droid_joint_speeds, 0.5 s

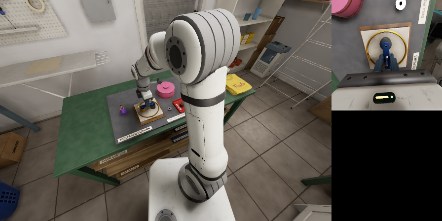R joints -29 17 112 0 51 -83, 468 224 94, 0 0 -100, -93 -37 0, 18. Torso joints 428. Camera -1 144 604, 62 -5 -78, -7 -100 0

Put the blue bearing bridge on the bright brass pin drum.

[0.00, 0.01, 0.01, 0.00, -0.01, 0.00, 0.74, 0.000]
